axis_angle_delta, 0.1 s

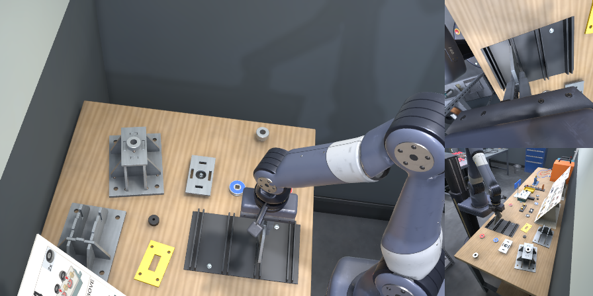R 328 -126 920, 0 0 -100, 100 -1 0, 6. Base. Camera 413 516 2092, 2 -58 -81, -99 -11 6

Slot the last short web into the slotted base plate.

position: 0.4 0.0 3.2; rotation: -0.02 0.05 1.00 0.5; gripper: 0.0
base: 0.0 0.0 0.0
